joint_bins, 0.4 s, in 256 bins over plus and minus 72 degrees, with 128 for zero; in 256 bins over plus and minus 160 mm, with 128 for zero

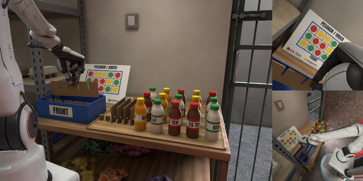R joints -36 -5 117 -52 45 46, 544 255 171, 11 -4 -99, 99 4 10, 0, tips 21 56 176, 23 75 178, 9 64 89, -14 61 79, -31 59 72. Torso joints 385. Camera -200 -496 379, 86 45 -25, 46 -89 0

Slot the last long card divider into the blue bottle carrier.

130 128 132 129 122 133 0 128 128 128 128 128 128 128 128 128 128 128 128 128 128 128 128
